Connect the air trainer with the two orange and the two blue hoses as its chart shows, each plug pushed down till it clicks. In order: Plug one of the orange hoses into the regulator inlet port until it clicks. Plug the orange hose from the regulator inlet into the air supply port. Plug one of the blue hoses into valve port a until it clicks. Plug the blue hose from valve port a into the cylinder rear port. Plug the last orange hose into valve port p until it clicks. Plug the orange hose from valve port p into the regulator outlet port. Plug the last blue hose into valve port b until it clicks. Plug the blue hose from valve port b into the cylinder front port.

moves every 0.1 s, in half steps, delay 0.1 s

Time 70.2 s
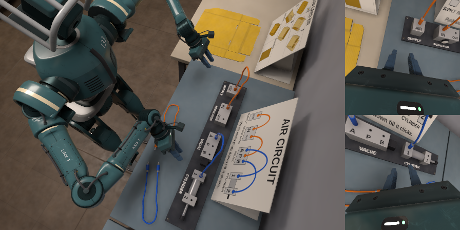C564 R494719310543579457508449414032e430667270 L534718421556579474458500409032e472659502

R477496538480474540500
R477500538482474541500
R478502539483474542500e546466539
R480504537484474541500e548448546
R481504536486472542500e544438548 Le501500498
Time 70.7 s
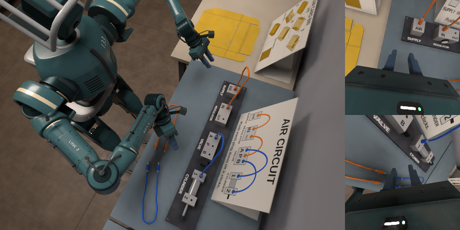C564 R488719320523584451547446430032e442659281 L534718421556579474458500409032e472658502

R480506533488472543500e538446549
R482506531490472543500e534458551
R483510530492474544500e532470551
R485512526492474544500e528482549
R486516525495472544500e525502544
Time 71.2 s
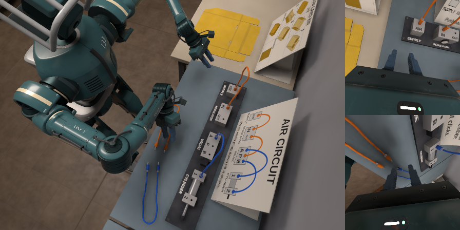C564 R483721328502584446581467451032e452649294 L534718421556579474458500409032e472658502

R487516520498472543500e522498544
R488518516497476540500e519494542
R491520516498478536500
R493524510500484527500
R493532502501490516500
